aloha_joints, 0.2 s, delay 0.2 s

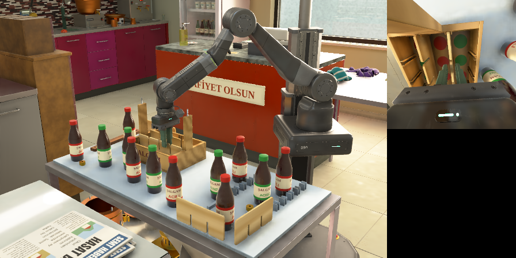R joints 77 59 64 0 57 -123, 137 -617 98, 0 1 -100, 71 -70 0, 18. Torso joints 499. Base. Camera 1703 -574 724, -94 4 -34, 5 100 -2
[1.343, 1.033, 1.119, 0.006, 0.993, -2.141, 0.16, 0.499, 0.000, 0.000, 0.000]

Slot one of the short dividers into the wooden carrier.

[1.308, 0.925, 1.087, 0.005, 1.131, -2.105, 0.16, 0.499, 0.000, 0.000, 0.000]
